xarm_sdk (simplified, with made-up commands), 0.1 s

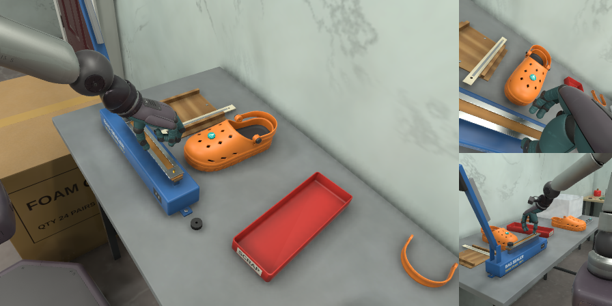R 454 -153 929, -1 -1 -100, 96 -28 0, 40, tips 16 19 124, 24 74 126, 6 74 125, -10 40 66, -22 39 60. Camera 144 -644 1468, 54 47 -70, 73 -68 9
arm.set_servo_cartesian([454.3, -152.7, 929.4, -179.8, 0.5, 73.6])
arm.set_gripper_position(351)
arm.move_thumb(15.6, 19.5, 124.4)
arm.move_index(24.1, 74.0, 125.6)
arm.move_middle(6.4, 74.2, 124.9)
arm.move_ring(-9.8, 40.3, 65.9)
arm.move_little(-21.6, 38.8, 59.7)

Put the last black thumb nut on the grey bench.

arm.set_servo_cartesian([462.9, -79.9, 930.0, -180.0, 0.0, 69.1])
arm.set_gripper_position(349)
arm.move_thumb(15.6, 19.6, 124.5)
arm.move_index(24.1, 74.5, 125.7)
arm.move_middle(6.4, 74.4, 124.9)
arm.move_ring(-9.9, 40.1, 65.7)
arm.move_little(-21.4, 38.8, 59.8)
